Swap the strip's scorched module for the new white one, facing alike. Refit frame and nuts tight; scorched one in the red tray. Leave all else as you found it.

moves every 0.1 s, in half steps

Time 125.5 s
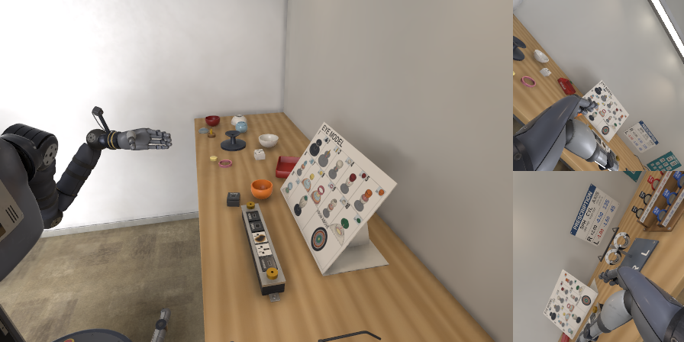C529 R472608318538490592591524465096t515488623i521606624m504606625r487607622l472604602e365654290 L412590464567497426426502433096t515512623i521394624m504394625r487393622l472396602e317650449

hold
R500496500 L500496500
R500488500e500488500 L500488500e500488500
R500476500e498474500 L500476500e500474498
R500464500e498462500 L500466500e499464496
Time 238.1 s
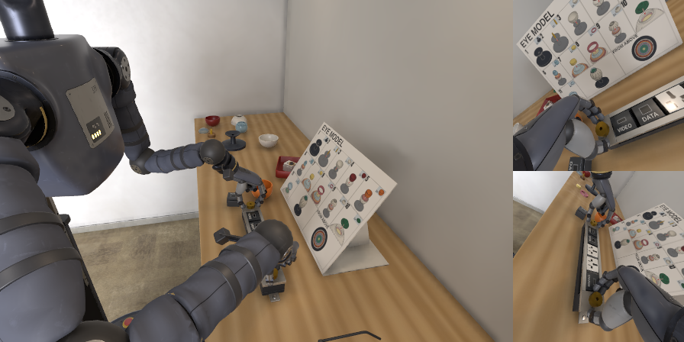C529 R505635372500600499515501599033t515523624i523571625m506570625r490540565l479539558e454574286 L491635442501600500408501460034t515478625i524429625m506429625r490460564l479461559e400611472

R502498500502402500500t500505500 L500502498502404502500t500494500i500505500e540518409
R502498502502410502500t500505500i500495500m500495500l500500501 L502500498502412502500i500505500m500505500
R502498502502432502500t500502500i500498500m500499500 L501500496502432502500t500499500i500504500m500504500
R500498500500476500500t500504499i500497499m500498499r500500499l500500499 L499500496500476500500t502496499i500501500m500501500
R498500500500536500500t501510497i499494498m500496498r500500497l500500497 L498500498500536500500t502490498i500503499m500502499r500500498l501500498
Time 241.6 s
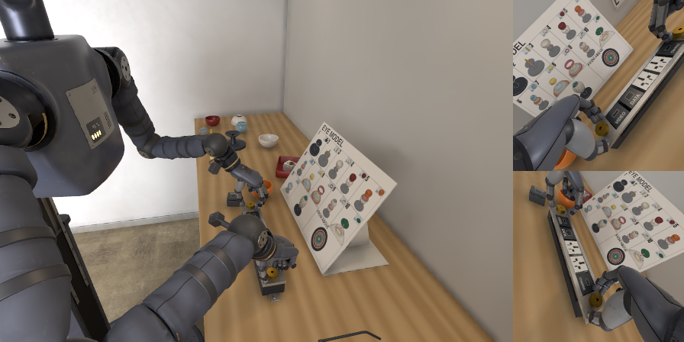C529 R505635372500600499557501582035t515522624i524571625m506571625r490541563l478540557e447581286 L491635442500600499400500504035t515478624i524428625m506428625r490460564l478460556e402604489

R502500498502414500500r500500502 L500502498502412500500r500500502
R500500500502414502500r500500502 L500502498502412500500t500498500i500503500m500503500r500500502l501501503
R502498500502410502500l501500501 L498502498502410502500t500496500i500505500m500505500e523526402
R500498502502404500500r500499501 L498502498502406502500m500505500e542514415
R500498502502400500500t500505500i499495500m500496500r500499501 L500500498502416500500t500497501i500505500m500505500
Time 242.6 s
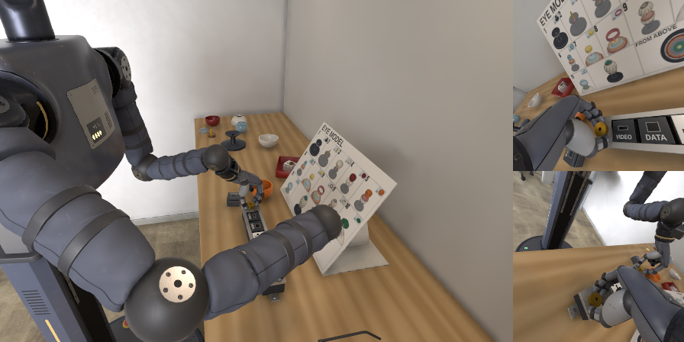C529 R505635372500600500431500572023t515527625i524566626m506565625r490540566l479539559e469572306 L492635442500600500415500447020t516472624i524437625m506437624r490460564l479461557e404613464

R500500498500584500500t501510497i499495498m500498499r500500499l500500499 L498500500500612500500t500475492i498512497m500511496r500500497l501499497e480458639
R500502498500604500500t502519494i499491497m500493497r500500497l500500497 L498500500500614500500r500500497
R500500500500608500500t503524492i498488497m500488496e445500425 L498500500500610502500i498512496r500500497l500500498
R500498502500602500500i498487497m499489496r500500497e446506441 L498500502498602502500r500500497l500500498
R500500502502594498500t502515496i498491498m499493497r500500497l501501498e438536466 L498500502498596502500
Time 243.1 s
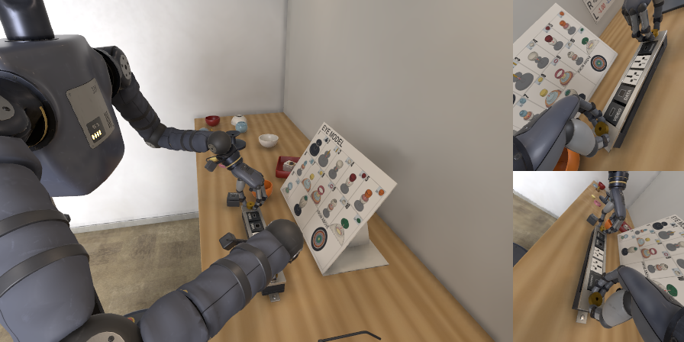C529 R505635372500600499516501599019t515530624i524564625m506564624r490540562l479540556e456574289 L492635442500600501409500541019t518471624i523437625m506437625r490460559l479461554e405598498

R500500502502594498500t502516495m500493497l501501498e424568492 L498500502498596502500t498477492r500499497l500499498
R502500502500598500500t502521493i498490497m500492497r500500497l501501498e420586518 L498500502498598500500
R502500500500600500500t503524491i498489496m500491496r500501497l500500498 L499500504498600500500
R502500500498602500500l500500498e444572548 L499500504498602502500t493479492r499499499l500499499
R504500501498606500500t503523492r500501497l500500498 L499500504500606502500
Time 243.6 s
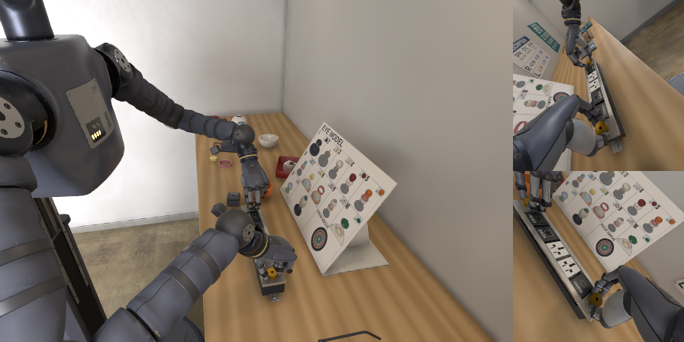C529 R505635372499600501588500548019t515530624i524564625m506564624r490541558l479541553e438593293 L492635442500600500476500597019t518470624i524436626m506437625r490458557l478459552e421584509

R502500500498612498500l500501498 L498500502500612502500t493479492i498515495r500499499l500499499
R502500500498614498500 L500500502498610502500
R504500499498614500500r500501499e491548620 L500500502498602502500
R502498498498608502500 L500498502500574502500
R502498498498602502500 L498498502500534502500
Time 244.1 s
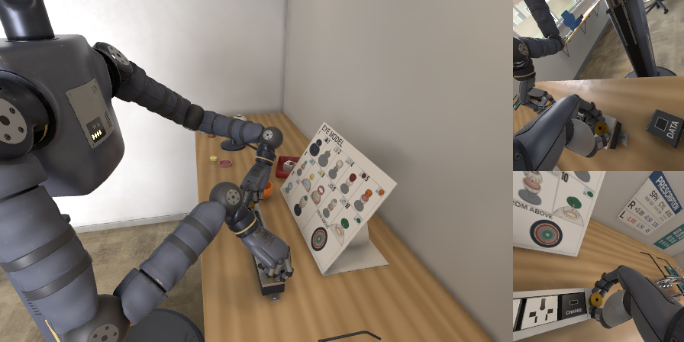C529 R505635372500600502588501452019t514529624i524563625m506564624r490542556l478542551e432608321 L492635441500600499555501584019t517471624i523436626m506437625r490458556l478459551e440582499

R500498498496574501500r499502499 L498500502500510500500
R500498498496534501500
Rt507524491i498491497 L497498504502502500500
hold
hold
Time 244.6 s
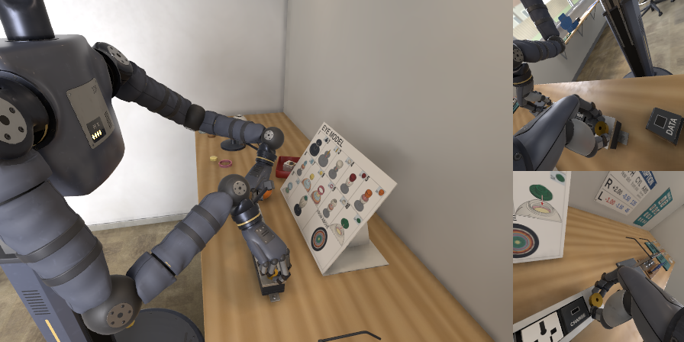C529 R505635372500600501574500433019t512529624i524563624m506564624r490543556l478542551e433609332 L492635441500600499556500583019t517471624i523436626m506437625r490458556l478459551e441582499

R500498498t508525491e523490479 Lt494479492r499499500
Re547476457
Re561466447
Rt509524491e565460447
Re564454453
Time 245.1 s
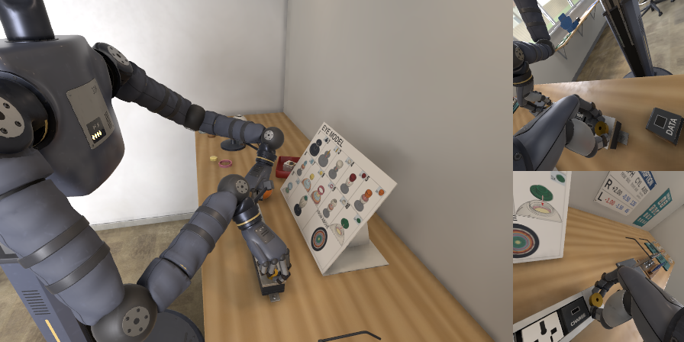C529 R505636373501600501574500433019t512529624i524563625m506564624r490543556l478542551e444603322 L492635441500600500556500583019t517471624i523436626m506437625r490457556l478459551e441582499

Re563448459
Re562444465
Re561442471 Lt493479493
Rt509524491e560438477
Re558434481
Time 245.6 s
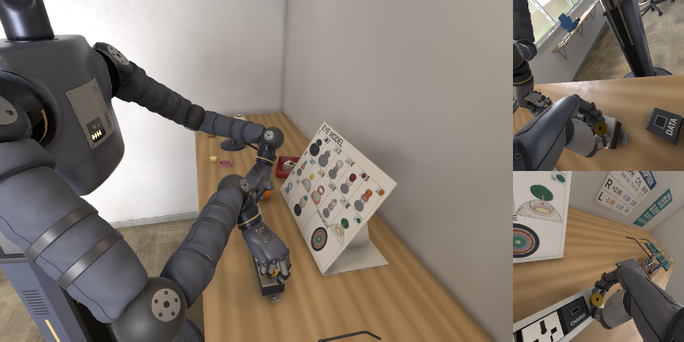C529 R505636373500600501574500433019t513530623i524563625m506564624r490543556l478542551e459589313 L492635441500600500556500583019t516471624i523436626m506437625r490457556l478459551e441582499

Re556432489
Re554430494
R502496498498502500500e553428500
Rt509524492i498490497m500490496e550424506 Lt492479492
Re547422511
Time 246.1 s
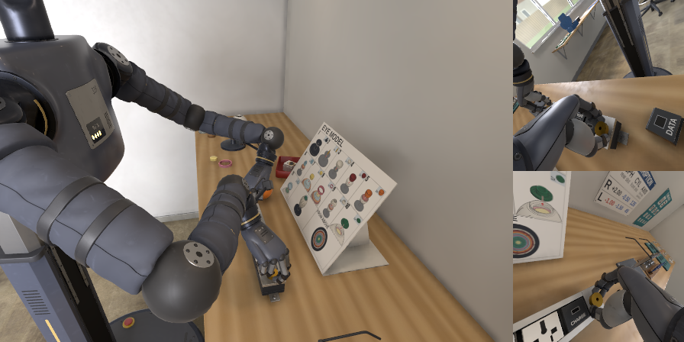C529 R505636372501600501574500433019t514530624i524563625m506565624r490543556l478542551e473571312 L492635441500600500556500583019t516471624i523436626m506437625r490457556l478459551e441582499

Re544420519
Re541418525
Re536418530
R502498498498504502500e531422537 L498500502500504500500
R503498496498528502500e520458542 L498500502500528500500
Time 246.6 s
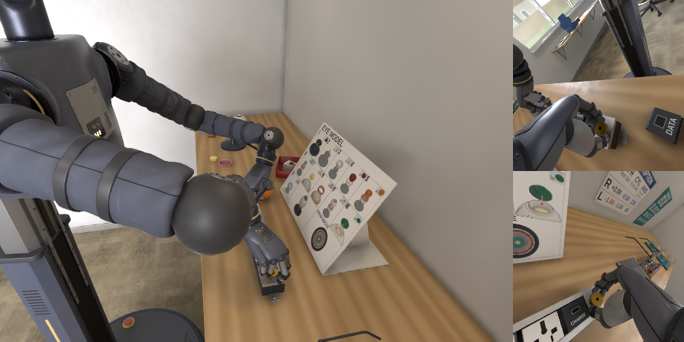C529 R505636372500600501572500430019t514530624i524564625m506565624r490543556l478542551e483550318 L491635441500600500558500581019t515471624i523436626m506437625r490457556l478459551e441582499

R503496496498556502500 L498500502500556500500
R503498496498568502500e501520533 L500500502502570500500
R503498496498568502500t509524491e502512537 L497500504502568502500
R500498498498546500500 L497498508502546502500t505483495i499516494m500508497
R498498498 L498498512t510488497
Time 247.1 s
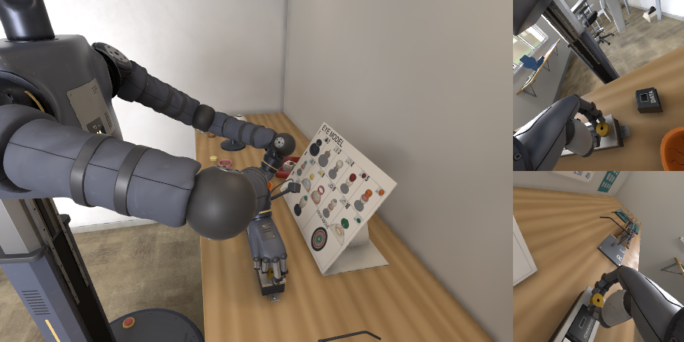C529 R506636372501600501530501405017t520531624i523561624m507565624r490543556l478542551e484552327 L492635440499600499590501544009t503464621i525437625m506441624r490457556l478459551e451580491

Ri499493498m499488495 Lt512489498i498516494
Rt497519493i499493498 Lt512488497
R498498502500500500500 L498498502500500500500t513487497
Rt494517494m499488495
Rt494519493i499492497m499485494 Lt514483495i496519493m499508497
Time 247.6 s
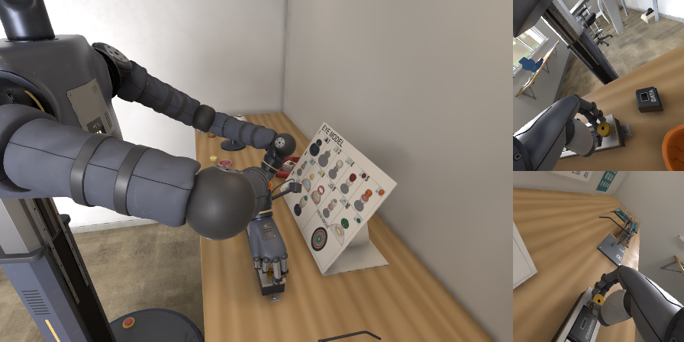C529 R506636373501600501530501405013t523535623i523560624m505565624r490543556l478542551e484552327 L491635440499600498590501543010t505465622i525438625m506443623r490457556l478459551e451580490

L497500506
R498498502500500500500 L498500502500500500500t515482495m500506498
Rt494519493i499495499 Lt516481494i495519492m500502499
hold
Rt493519493
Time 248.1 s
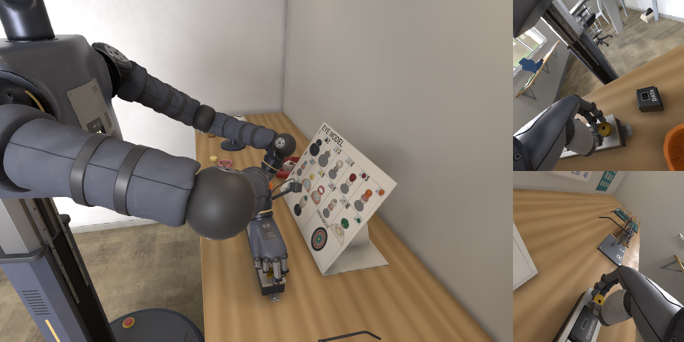C529 R507636373502600502529501404012t521535623i523558624m505565625r490543556l478542551e484552327 L492635439499600498590501543008t507466622i525438625m505447622r490457556l478459551e451580490

Lt517480494i496520492m500501501
R494498499498494502500t496510497i500498499m501492497 L496500510502494500500t508490498i498511497m500500501
R490498496495484503500t501500500i500501500m500499500 L497502520504484499500t498500500i501500500m500499500
R490498496495478503500t500499500i500502500m500502500 L497502522504476499500t498502500i500499500m500498500
R490498496498476502500t499498499i500503500m499503500 L495502517504476501500t500504500i500498500m500497500
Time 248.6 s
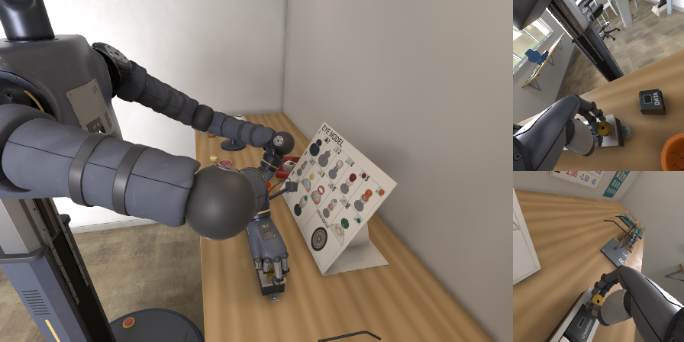C529 R506635372501600501540500408016t524532624i524560624m505566625r490543556l478542551e484551326 L492635440500600499585500553012t505467623i526435626m505445623r490457556l478459551e450580491

R492498499498480502500t497497500i500503500m500504500 L496502516502480502500t502505500i499498499m500496499
R494498499498488502500t495492500i500510500m500508500r500499502l500499502 L494502513502488502500t504509500i499494499m501489500r500501502l500501501
R496492499498492502500t492482500i500519500m501514500r501496504l500499504 L494496511502494500500t506517501i500485499m501477501r500502504l501503503
R498484500498492500500t491481500i500518500m501510500r500499505l500499503 L495488507502494500500t506515502i499485500m502475501r500501503l501502505
R498474500500492498500t495489500i500509500r500499503l501499505 L498476500500492498500t505510501i499492500m501483501r500501506
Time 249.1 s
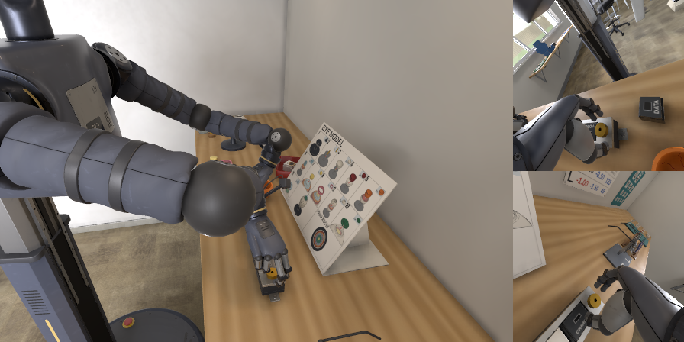C529 R505633373500600500549500413052t516513624i524580625m505580625r490541560l478540555e484549324 L491633442500600500579500561050t512484624i524419625m506419624r490459560l479461555e447580494

R498464498501492494500t498498501i500502501r500501504 L498466498499490496500i499499500m501497501l500500502
R495454495502488486500t500496501i500505501m501506501l501499504e503468482 L496458499495486491500t502506500i500497500m500499501r500501505l500499503
R488444496506486477500m501506500r500500503l500500502e502462476 L492454501494480485500t501506500i500495500m500498500r500500502
R483440495507482467500r500500502l500500501e500462474 L486452502492472476500r500500502l501500502
R479438493509480457500l500500501e498470475 L482452501489466468500m500498500
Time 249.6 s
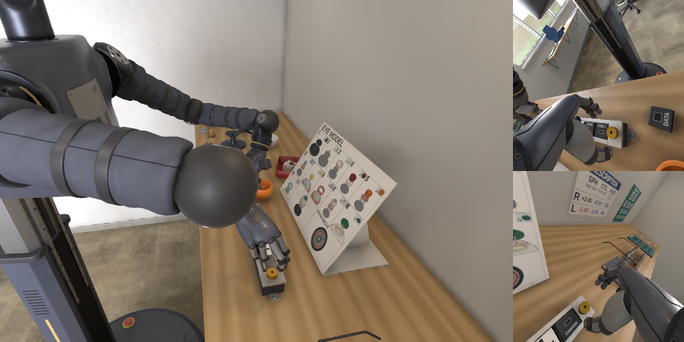C529 R503619371521598506559492420062t515508625i524585626m506586625r490541564l478539559e484541319 L490622442515599496566493575062t515491624i524415625m507414625r490460566l479460558e440578503

R477444492511480453500r500499501e495486477 L482452501487464464500l500500501
R481452493511482457500r500499501e490514470 L482452501485464463500l500500501
R487464494507486467500r500499501e489528470 L482458501485466465500
R490476496505492479500e491524478 L486464500489468470500
R494488499504496488500e496512489 L490472500492476476500
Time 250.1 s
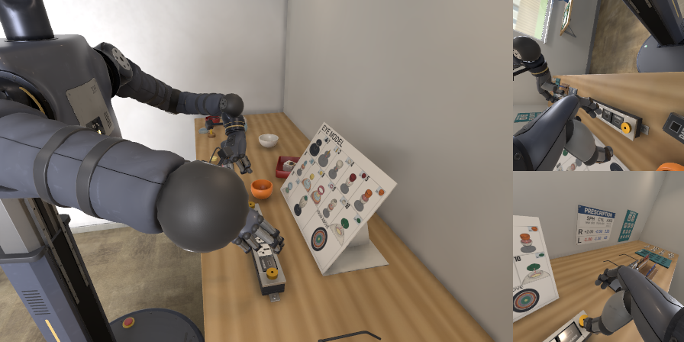C529 R500608370548586517565479427063t515508625i524585626m506586625r490540566l478539560e482543312 L486610442547588495535486593063t515492624i524414625m507414625r490460566l478461559e420573518

R498496500501498494500e499506496 L492482499495484483500
L496490499495492491500
hold
hold
hold
